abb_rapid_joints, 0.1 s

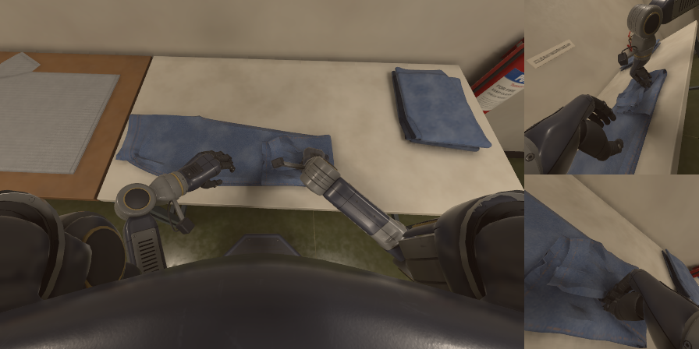R joints 81 27 -124 117 -11 -84 64, 382 -146 845, 0 0 -100, 97 -26 0, 0, tips 16 43 125, 22 52 126, 7 49 126, -12 47 122, -28 49 109. L joints 15 -29 4 131 57 -74 -66, 322 110 932, 29 -30 -91, -64 65 -42, 36, tips 15 -21 124, 21 -72 125, 4 -72 125, -12 -72 122, -27 -74 109. Torso joints 621. Base. Head 0 66. Camera 91 -1 1459, 41 0 -91, 0 -100 0
T_ROB_R: MoveAbsJ [81.2,27.4,-123.9,117.3,-10.9,-84.1,63.9], vmax, fine, tool0;
T_ROB_R: g_MoveTo 0.0;
T_ROB_R: Set_thumb [15.8,42.6,125.0];
T_ROB_R: Set_index [21.9,51.7,126.1];
T_ROB_R: Set_middle [7.0,49.2,125.6];
T_ROB_R: Set_ring [-12.3,47.4,122.0];
T_ROB_R: Set_little [-27.5,48.9,109.2];
T_ROB_L: MoveAbsJ [15.4,-28.6,3.6,131.3,56.9,-73.8,-65.5], vmax, fine, tool0;
T_ROB_L: g_MoveTo 35.6;
T_ROB_L: Set_thumb [15.3,-21.4,124.5];
T_ROB_L: Set_index [21.0,-72.1,125.4];
T_ROB_L: Set_middle [4.2,-72.0,125.1];
T_ROB_L: Set_ring [-12.2,-72.4,122.1];
T_ROB_L: Set_little [-27.5,-74.3,109.3];
Set_torso [620.9];
Set_base [0.0,0.0,0.0];
Set_head [0.0,66.0];

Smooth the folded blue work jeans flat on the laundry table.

T_ROB_R: MoveAbsJ [81.1,27.4,-123.5,117.8,-10.5,-84.5,63.6], vmax, fine, tool0;
T_ROB_R: Set_thumb [19.9,81.7,102.8];
T_ROB_R: Set_index [18.6,28.3,114.2];
T_ROB_R: Set_middle [4.8,38.0,119.3];
T_ROB_R: Set_ring [-12.3,47.6,121.9];
T_ROB_R: Set_little [-27.7,49.6,109.2];
T_ROB_L: g_MoveTo 35.4;
T_ROB_L: Set_thumb [15.4,-20.8,124.9];
T_ROB_L: Set_index [21.0,-72.8,125.7];
T_ROB_L: Set_middle [4.2,-72.0,125.2];
T_ROB_L: Set_ring [-12.2,-72.7,122.7];
T_ROB_L: Set_little [-27.5,-74.4,109.4];
Set_base [-0.1,0.0,0.0];
